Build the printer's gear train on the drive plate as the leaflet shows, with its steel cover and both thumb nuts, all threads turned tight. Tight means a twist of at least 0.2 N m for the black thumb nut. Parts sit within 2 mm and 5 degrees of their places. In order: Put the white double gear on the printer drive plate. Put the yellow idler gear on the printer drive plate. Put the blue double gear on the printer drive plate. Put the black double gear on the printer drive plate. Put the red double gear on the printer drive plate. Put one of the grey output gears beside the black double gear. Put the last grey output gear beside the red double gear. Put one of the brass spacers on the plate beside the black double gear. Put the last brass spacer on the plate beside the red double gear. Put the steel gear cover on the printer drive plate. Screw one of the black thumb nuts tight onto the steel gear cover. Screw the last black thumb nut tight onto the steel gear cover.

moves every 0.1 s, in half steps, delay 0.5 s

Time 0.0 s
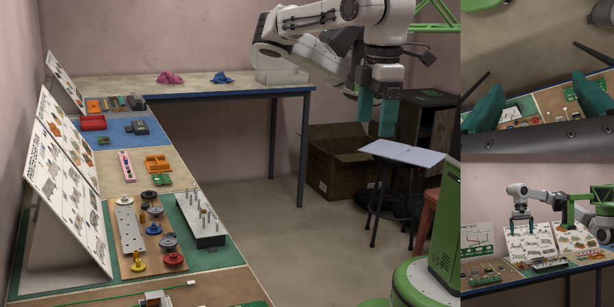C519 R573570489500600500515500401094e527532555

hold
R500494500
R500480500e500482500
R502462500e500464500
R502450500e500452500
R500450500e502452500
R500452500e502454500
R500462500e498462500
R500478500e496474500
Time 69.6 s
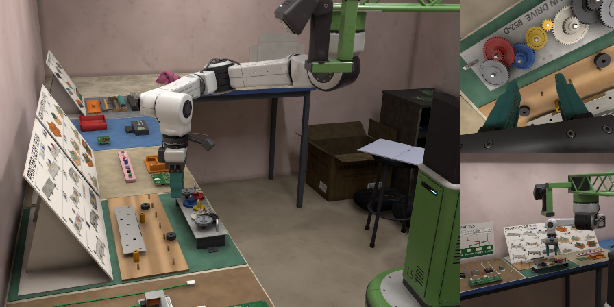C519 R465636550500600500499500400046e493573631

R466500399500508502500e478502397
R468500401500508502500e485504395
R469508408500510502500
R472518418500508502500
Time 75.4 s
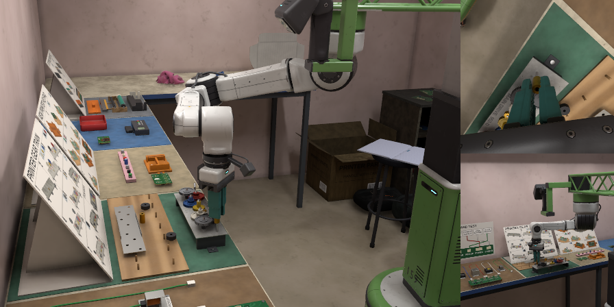C519 R493639521500600500457500410012e482580603

hold
hold
R500480500
R496462501
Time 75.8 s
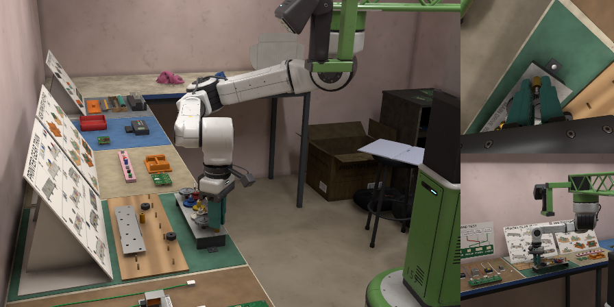C519 R493643521500600500457500410019e483582603

R470462514500488500500
R442474529500474498506
R418486542500464498500e509478545
R406496547500460500500e511484544
R401500550500458500500
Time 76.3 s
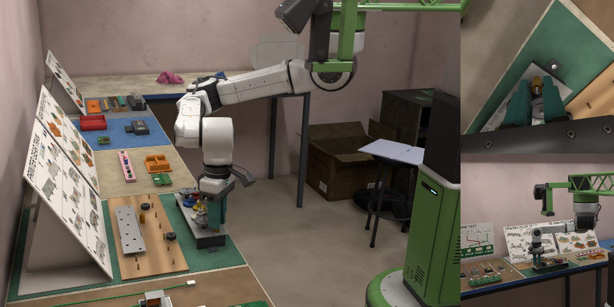C519 R493641521500600500457500410019e482579603

R399500550500458500500
R401500550500458500500
R401500550500458502500
R406506547500460502500
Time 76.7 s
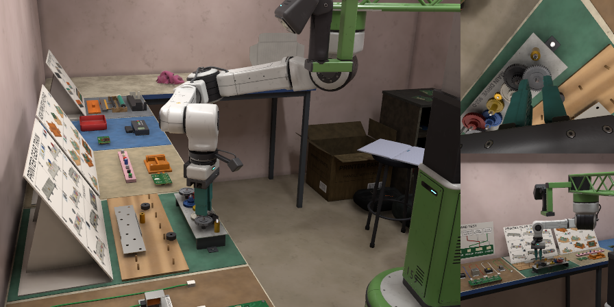C519 R480636527500600500475500403019e484575611

R418516542500464500500
R444530527500474500500
R472536515500484502500
R492526503
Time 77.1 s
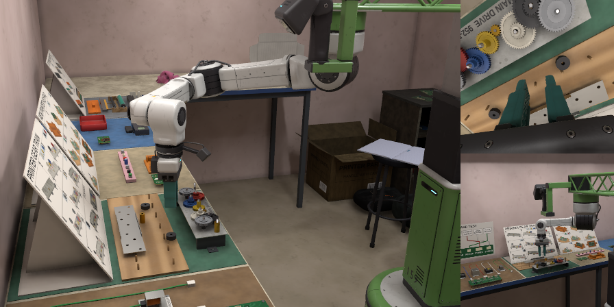C519 R459637538501600500506500400025e485570616

hold
hold
hold
R504516502
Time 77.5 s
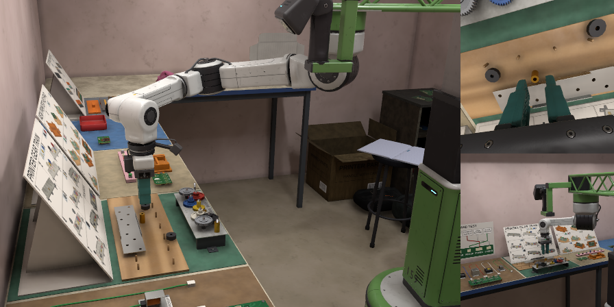C519 R444641545501600500528500404025e485572616

R506532503
R504536500
R502528500e504524497
R500518500
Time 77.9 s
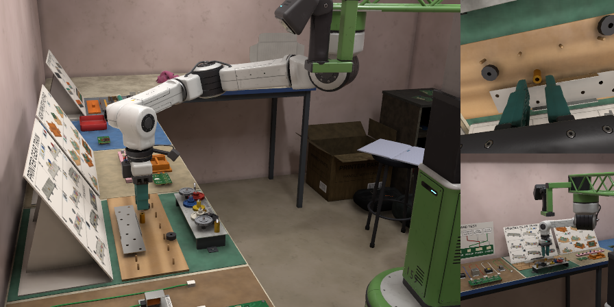C519 R443643546500600500529500404025e485572616

R500506500
hold
R502498500500498500475
hold
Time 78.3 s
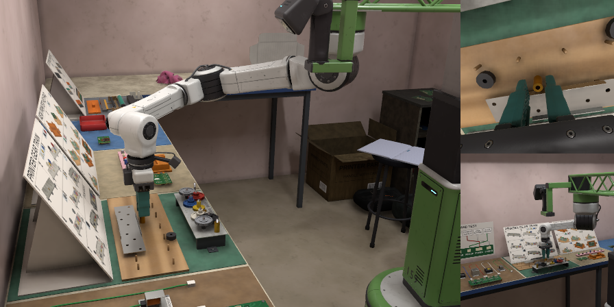C519 R444650546500600500529500404025e486576616

R500500500500500500500
hold
hold
hold
hold
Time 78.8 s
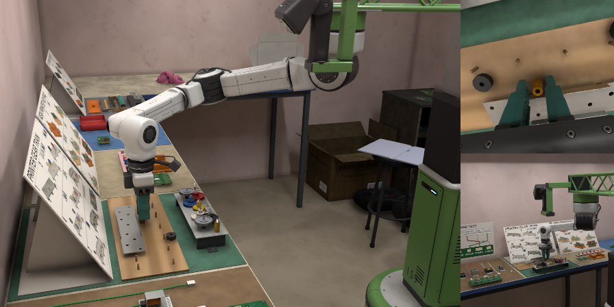C519 R444651546500600500530500405025e486577616

hold
R500480500
R500460500
R502444502500492500500
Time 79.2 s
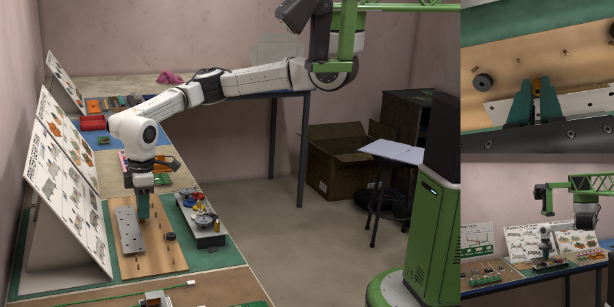C519 R444651546500600500530500404013e486577615

R505438505500484500500
R516434514500476500500
R529436528500470498500
R550456550500464498500
R569480565500460500500
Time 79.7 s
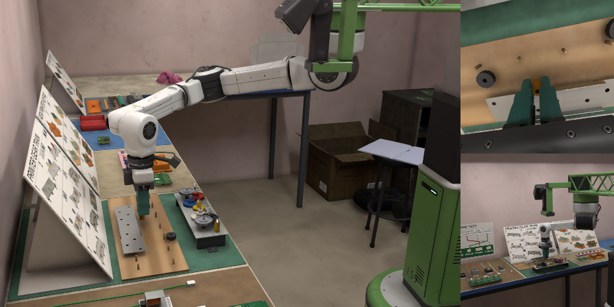C519 R444647546500600500530500405013e486575616

R578494574500458500500
R576498572500460498500e557498577
R558500555500470498500e546500556
R536502535500480498500e530502534
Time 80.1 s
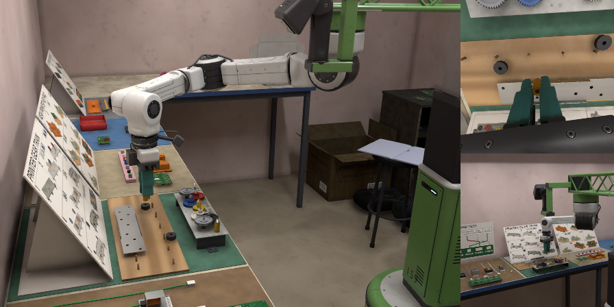C519 R448632550500600500548500412013e489566625

R526502521500486498500
R524500521500488500500
R522500521500488500500
R520500517500488500500
